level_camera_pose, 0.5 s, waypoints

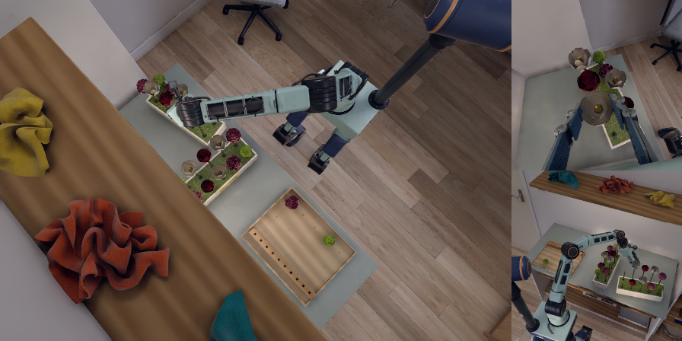R -287 966 414, -40 82 42, 72 0 70, 52. Base. Camera 1260, 0 98 18, 100 0 0
R428741353460582542572500570052 B500500500

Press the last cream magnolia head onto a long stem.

R429742354460581542572500569045
